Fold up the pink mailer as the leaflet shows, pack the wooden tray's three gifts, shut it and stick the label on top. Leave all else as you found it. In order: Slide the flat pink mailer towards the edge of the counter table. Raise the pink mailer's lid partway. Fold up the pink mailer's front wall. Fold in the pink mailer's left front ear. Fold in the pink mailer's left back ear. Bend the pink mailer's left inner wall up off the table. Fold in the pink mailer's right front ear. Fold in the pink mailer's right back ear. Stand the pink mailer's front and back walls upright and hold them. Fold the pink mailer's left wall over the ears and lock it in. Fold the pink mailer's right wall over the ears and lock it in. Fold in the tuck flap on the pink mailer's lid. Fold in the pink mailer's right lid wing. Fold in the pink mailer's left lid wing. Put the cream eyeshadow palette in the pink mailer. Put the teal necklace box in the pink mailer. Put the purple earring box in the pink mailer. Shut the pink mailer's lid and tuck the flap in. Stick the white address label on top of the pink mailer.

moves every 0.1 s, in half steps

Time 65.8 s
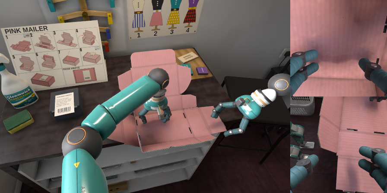C549 R579651341439578487471493596065t500459646i512540647m488540647e667590298 L514662353500600500402500482064t500541646i512460646m488460646e466607296

R507522490483526503500 L501520498
R497532492488520503500 L500516500
R483548490495510502500 L500516500
R475554491 L500514500
R484534497
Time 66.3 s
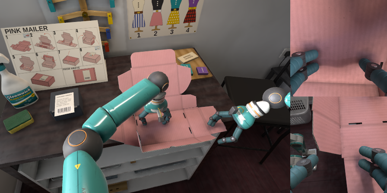C549 R576662338436576489483500599065t500459646i512540647m488540647e668594298 L514665353500600501402501482064t500541645i512460646m488460646e466609296

hold
hold
Li500499501m500498501
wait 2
R500496504
Lm500497501
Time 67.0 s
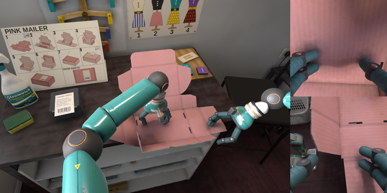C549 R576662339436576489483500599065t500459646i512540647m488540647e667594299 L514665353501600501402501482064t500542645i512460646m488461646e466609296

Li500498501
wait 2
R480504500e488496512 L498520499m500496501
R465506500498500499500 L498524499
R465504510 L498526499
R473500525 L498528499
